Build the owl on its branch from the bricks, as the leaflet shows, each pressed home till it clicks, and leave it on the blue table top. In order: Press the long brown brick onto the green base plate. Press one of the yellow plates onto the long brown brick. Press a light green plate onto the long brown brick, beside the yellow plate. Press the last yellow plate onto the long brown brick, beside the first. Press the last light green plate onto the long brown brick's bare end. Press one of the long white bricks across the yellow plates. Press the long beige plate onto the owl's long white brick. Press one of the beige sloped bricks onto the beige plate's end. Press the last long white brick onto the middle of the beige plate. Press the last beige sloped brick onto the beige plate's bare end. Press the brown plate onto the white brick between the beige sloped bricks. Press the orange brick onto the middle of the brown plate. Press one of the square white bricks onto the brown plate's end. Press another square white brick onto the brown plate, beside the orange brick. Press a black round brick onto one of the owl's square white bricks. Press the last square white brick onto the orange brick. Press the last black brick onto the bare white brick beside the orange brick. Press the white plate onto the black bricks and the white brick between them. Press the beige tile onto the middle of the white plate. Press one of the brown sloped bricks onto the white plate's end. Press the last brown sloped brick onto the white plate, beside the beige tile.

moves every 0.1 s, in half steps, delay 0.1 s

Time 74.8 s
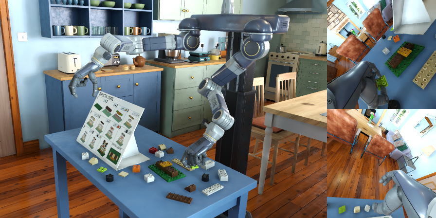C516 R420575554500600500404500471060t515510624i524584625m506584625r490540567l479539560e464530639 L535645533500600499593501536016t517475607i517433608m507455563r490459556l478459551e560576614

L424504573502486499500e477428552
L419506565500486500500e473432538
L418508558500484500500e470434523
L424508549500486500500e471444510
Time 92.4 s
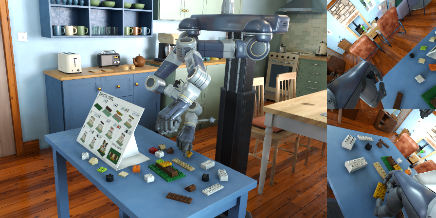C516 R534654583500600500457500410026t516519607i516576608m506544569r491540561l479540555e492585664 L507600506500600500587500549000t517462606i518443608m506457574r490459566l479461559e527529590

R464464433501528502500
R458474427500528500500m500500497r499501497l500501498e551528468
R457482426498530501500e538518450
R455490424498530501500e519502432
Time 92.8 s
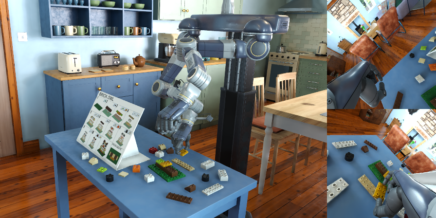C516 R526646568500600501439501421026t517519607i516576608m506544565r490541558l479541552e502591660 L507600506500600500587500549000t517462606i518443608m506457574r490459566l479461559e527529590

R454496422498528501500m500501498r500501499l500501499e501486417
R459500426498528501500e493478415
R466506436498524501500e496476423
R475510452498518501500t500512497r500502499
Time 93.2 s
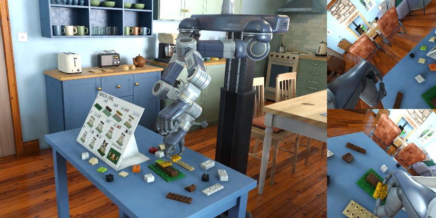C516 R516646552500600501423501436026t517519607i516576608m506545563r490542556l478542551e504589643 L507600506500600500587500549000t517462606i518443608m506457574r490459566l479461559e527529590

R484514470497514499500
R492514484497510499500
R497510495
R500504500
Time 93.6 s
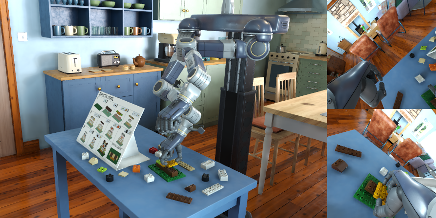C516 R513649546500600500418500443026t517519607i516576608m506545563r490543556l478542551e504586634 L507600506500600500587500549000t517462606i518443608m506457574r490459566l479461559e527529590

hold
hold
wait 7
R498500501
hold
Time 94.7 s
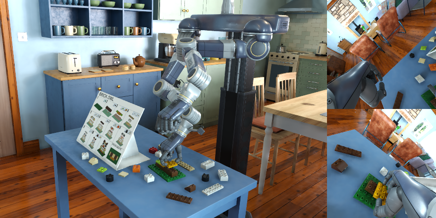C516 R513650546500600500418500443026t517519607i516576608m506545563r490543556l478542551e505586633 L507600506500600500587500549000t517462606i518443608m506457574r490459566l479461559e527529590

hold
hold
R499500506491500497500
R498502508481500494500
R498502511476500492500
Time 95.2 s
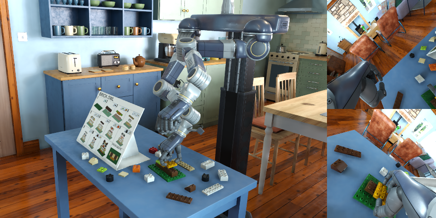C516 R512650546501600497418499443026t517519607i516576608m506545563r490543556l478542551e504587635 L507600506500600500587500549000t517462606i518443608m506457574r490459566l479461559e527529590

R497502509478500493500
R499506506487500495500
R499510503t499512496
R501510502
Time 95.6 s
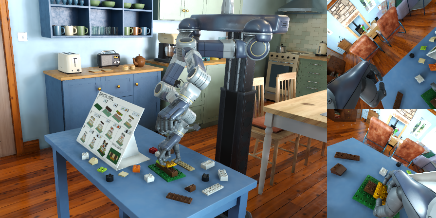C516 R512651547506598483418496443026t517519607i516576608m506545563r490543556l478542551e506591645 L507600507500600500587500549000t517462606i518443608m506457574r490459566l479461559e527529590

R501508502
R501506504
R501504504
hold
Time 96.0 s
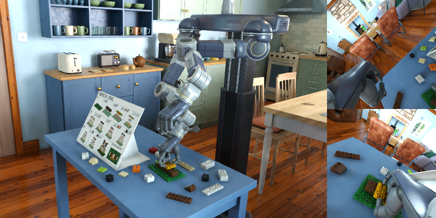C516 R512653547506598483418495443026t516519607i517576608m506545563r490543556l478542551e506591646 L507600506500600500587500549000t517462606i518443608m506457574r490459566l479461559e527529590

hold
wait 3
R504498502500502500500
R504494502500504500500
R504494502
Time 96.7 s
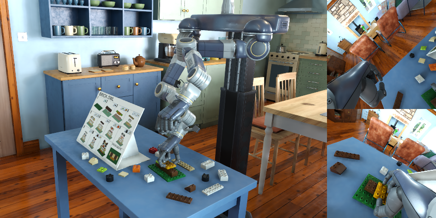C516 R512653547506598483417495444026t516519607i517576608m506545563r490543556l478542551e506591646 L507600506500600500587500549000t517462606i518443608m506457574r490459566l479461559e527529590

R501498502
R501504502e494496495
R501506502
hold
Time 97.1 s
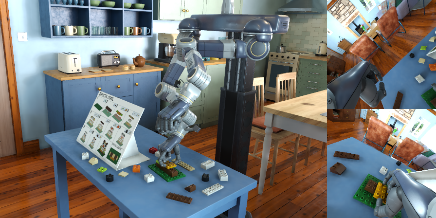C516 R512653548506598483417495445026t516519607i517576608m506545563r490543556l478542551e506591645 L507600506500600500587500549000t517462606i518443608m506457574r490459566l479461559e527529590

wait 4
Rt501517495i503482492
R501502502t502521493i504478489
R501506502t502522493i504477489
R501510502
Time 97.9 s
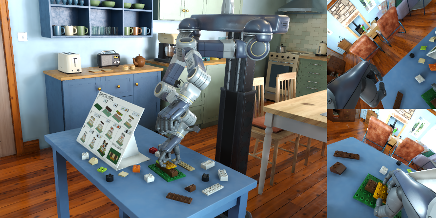C516 R512653548506598483417495445026t516519607i517576608m506545563r490543556l478542551e506591645 L507600506500600500587500549000t517462606i518443608m506457574r490459566l479461559e527529590

R503514501t501523492
R503520501
R503522501
R503524501t502524491i502479492
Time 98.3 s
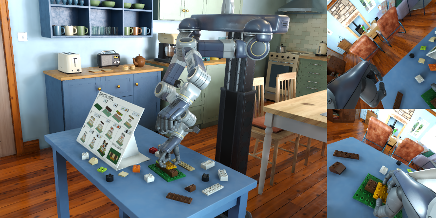C516 R512654547506598482417495445026t516519607i517575607m506545563r490543556l478542551e506591645 L507600507500600500587500549000t517462606i518443608m506457574r490459566l479461559e527529590

R503524501
R501522502502502499500
R499512503
R499502503
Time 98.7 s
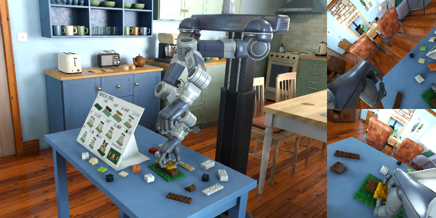C516 R512654547506598481417494445026t515519606i516576606m506545563r490543556l478542551e506591645 L507600507500600500587500549000t517462606i518443608m506457574r490459566l479461559e527529589

R501500502
hold
R502502503
hold
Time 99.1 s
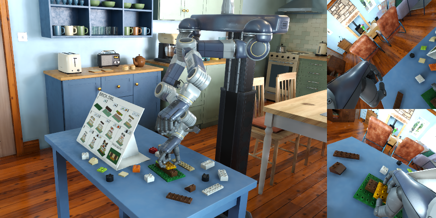C516 R512654547506598482416495445026t516519607i516576607m506545563r490543556l478542551e506591645 L507600506500600500587500549000t517462606i518443608m506457574r490459566l479461559e527529590

R502504503502500499500
R501510502506498491500
R501518502510498486500
R501526502509498489500
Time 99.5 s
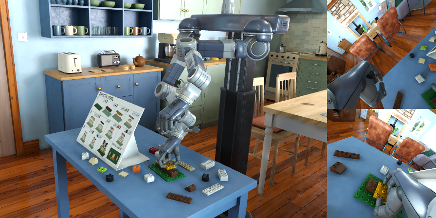C516 R512654547508598483417498445026t516520607i516577607m506545563r490543556l478542551e506591645 L507600506500600500587500549000t517462606i518443608m506457574r490459566l479461559e527529590

R501530502507498493500
R502530503
R501526504
R502510503497504507500
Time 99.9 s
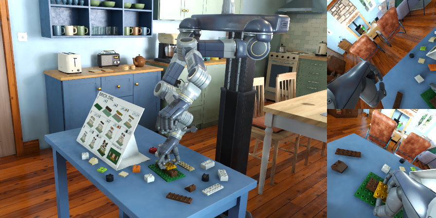C516 R512655547514598487418504443026t517520606i516576606m506545563r490543556l478542551e505590644 L507600507500600500587500549000t517462606i518443608m506457574r490459566l479461559e527529590

R503494505491506516500e507506507
R502494503492502513500
R501496502
hold
